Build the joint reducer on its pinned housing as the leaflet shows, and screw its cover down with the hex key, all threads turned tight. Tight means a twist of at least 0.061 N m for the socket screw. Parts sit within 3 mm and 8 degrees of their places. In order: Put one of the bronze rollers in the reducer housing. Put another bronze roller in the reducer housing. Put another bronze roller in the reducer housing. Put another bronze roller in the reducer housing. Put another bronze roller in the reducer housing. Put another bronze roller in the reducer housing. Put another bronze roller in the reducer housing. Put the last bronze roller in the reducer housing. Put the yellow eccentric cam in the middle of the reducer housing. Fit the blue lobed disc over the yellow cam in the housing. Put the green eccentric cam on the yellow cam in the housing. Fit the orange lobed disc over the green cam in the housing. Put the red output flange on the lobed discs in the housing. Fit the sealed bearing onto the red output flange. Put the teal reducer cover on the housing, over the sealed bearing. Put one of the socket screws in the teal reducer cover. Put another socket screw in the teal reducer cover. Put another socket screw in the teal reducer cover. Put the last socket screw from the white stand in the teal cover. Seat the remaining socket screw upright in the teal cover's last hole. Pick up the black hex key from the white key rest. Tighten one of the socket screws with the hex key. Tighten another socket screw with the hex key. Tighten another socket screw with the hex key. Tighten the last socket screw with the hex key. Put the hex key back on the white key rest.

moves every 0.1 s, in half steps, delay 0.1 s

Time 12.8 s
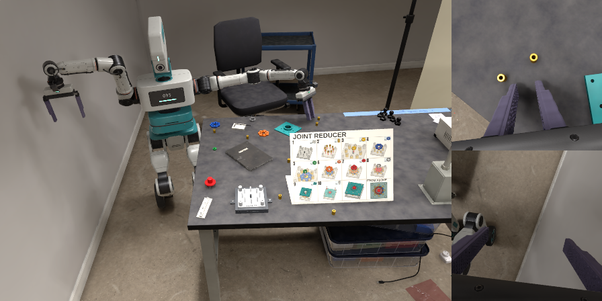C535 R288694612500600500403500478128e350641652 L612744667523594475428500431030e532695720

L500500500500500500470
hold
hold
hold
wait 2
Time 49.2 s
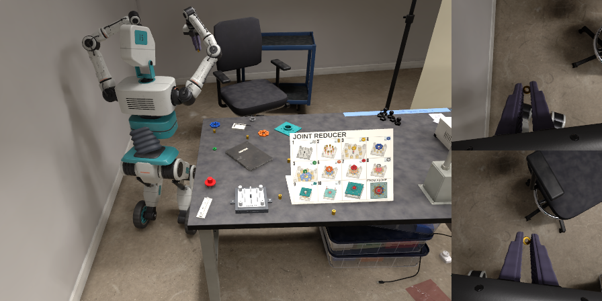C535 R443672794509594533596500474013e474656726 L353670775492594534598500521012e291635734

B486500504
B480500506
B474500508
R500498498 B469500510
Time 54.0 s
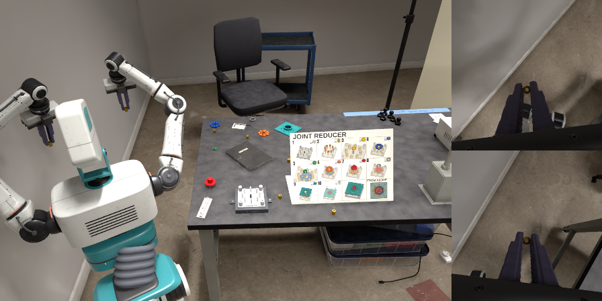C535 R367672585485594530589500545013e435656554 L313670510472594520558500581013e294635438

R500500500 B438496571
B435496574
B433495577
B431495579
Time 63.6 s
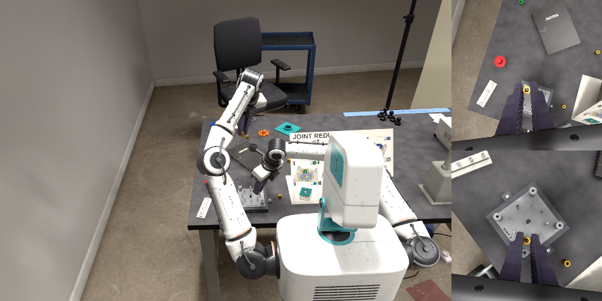C535 R520727497476594524572500570013e610671467 L507668517486594531591500541013e483644441

R500500502
hold
hold
R500502500
hold
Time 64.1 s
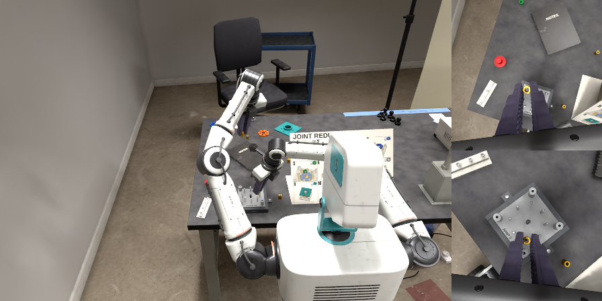C535 R520728497476594524572500570013e610671467 L507668517486594531591500541013e483644441

R500504500
R500508502
R500512502
R500516502
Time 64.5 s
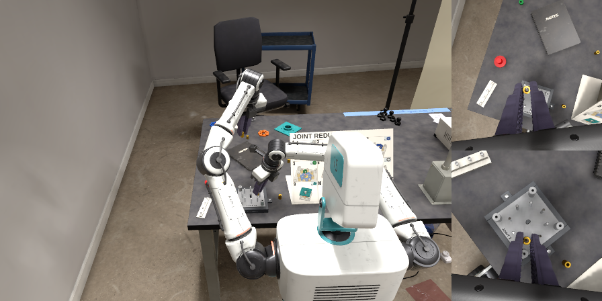C535 R519729498476594524572500570013e610672468 L507668517486594531591500541013e483644441

R500522502
R500528500
R500530500
R500528500
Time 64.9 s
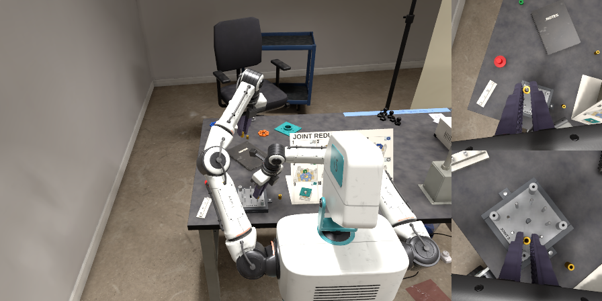C535 R519735498476594524572500570013e610674469 L507668517486594531591500541013e483644441

R500520502
R500512502500498500510
R500504502500500500505
R500502500
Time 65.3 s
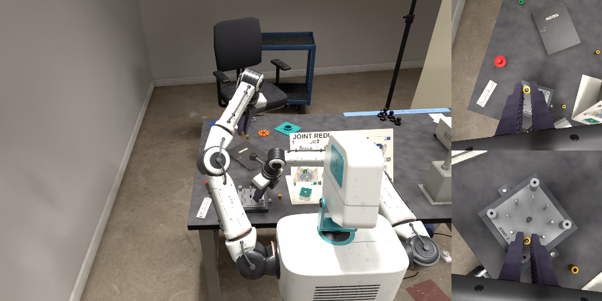C535 R520738498476594524571500570013e610676470 L507668517486594531591500541013e483644441

hold
hold
R500500500
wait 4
R500488500
R504474500 L500502500
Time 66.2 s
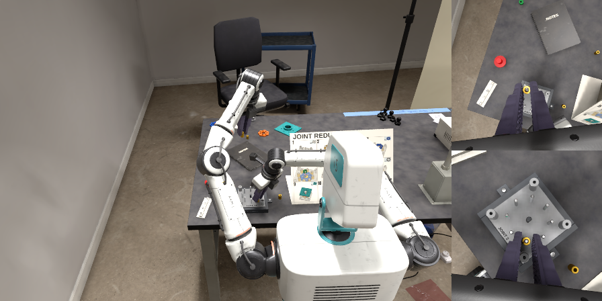C535 R520737498476594524572500570018e610675470 L507668517486594531591500541013e483644441

R520460495498500496500e511474491 L500516498500496500500
R543456489496500494500 L500538496500494500500
R575464479491500493500 L500568494500488500500
R604478473487500489500 L499596490500484498500e458518495
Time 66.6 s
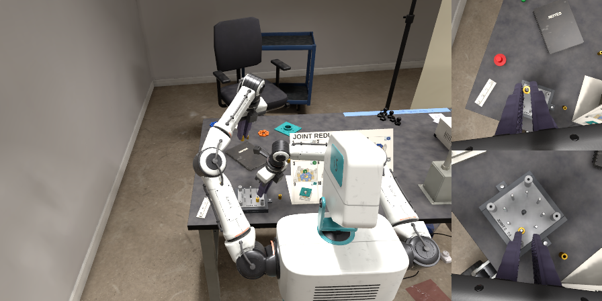C535 R529729495479596521572500570018e617670469 L507677516484594531589500545013e478646440

R620484470487500485500 L499612488498480498500e460522495
R626484465485498485500e588486494 L499618486500480498500e464524502
R628482465483498485500e588488490 L501620488500480500500e470524508
R628482467485500485500e583494486 L501620488498480500500e479522511
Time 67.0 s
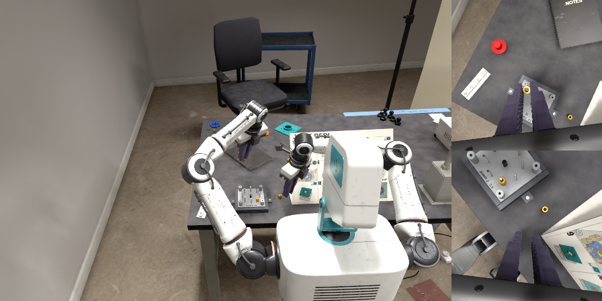C535 R556725488489599511571500570018e638667468 L507703514480594528581500559012e470651440

R622484468485500485500e577498483 L499616486498480498500e485522515
R612484470485500485500e567500481 L499604488500482498500e489522515
R585488478489500487500e547500485 L499576492500486500500
R555492484493500490500 L502548494500492500500e495518514
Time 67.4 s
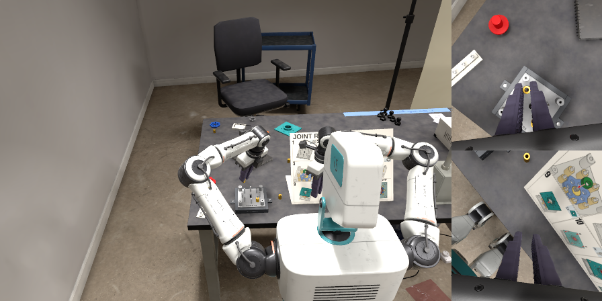C535 R580721482498600502571500570018e653667464 L507725511476594525572500569012e468655443

R526496492 L500522496e493516509
R506500498498500498500
L500498500
hold
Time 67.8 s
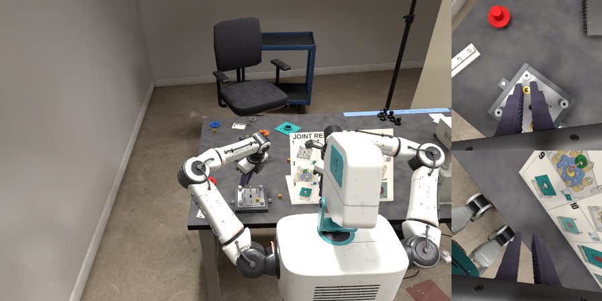C535 R583721481500600500571500570018e655667463 L507728511476594525571500570012e467657444

hold
L500500502
L500502502
L502508502
L502516500
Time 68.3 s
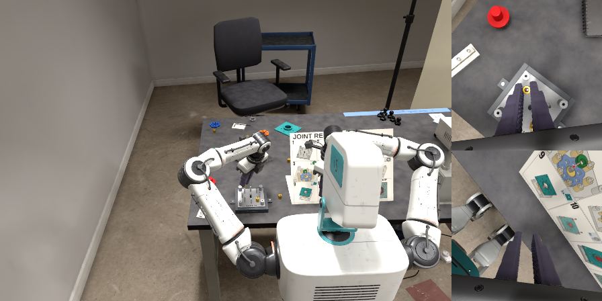C535 R583721481500600500571500570018e655667463 L507729511476594525571500570012e467657445

L500522500
L500526500
L500528500
L500528500e495516512
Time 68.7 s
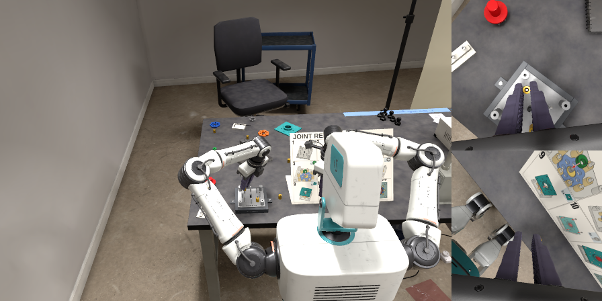C535 R583721481500600500571500570018e655667463 L507734511476594525572500570012e467659446

L500520500e493518513
L500512502500500500510e493516509
L500506502500500500506
hold
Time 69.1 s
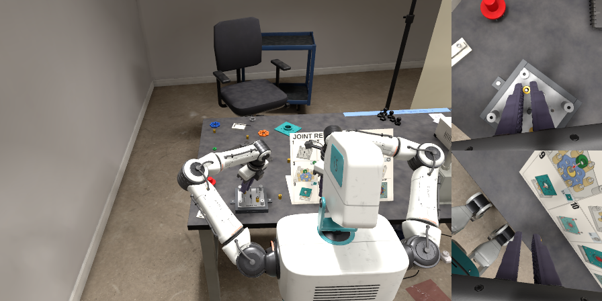C535 R583721481500600500571500570018e655667463 L507738511476594524571500570012e465662448

hold
hold
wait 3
R516500501 L500488498
R536500500 L504474498
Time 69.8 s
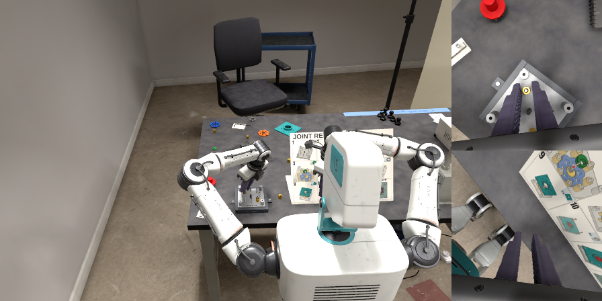C535 R583721481500600500571500570018e656668463 L507737511476594524571500570018e465662448

R564500500 L522464492498500498500
R586500500 L541462483496502498512
R604500501e581520458 L570472471496506496500
R612500500e581522450 L595486459494508494500
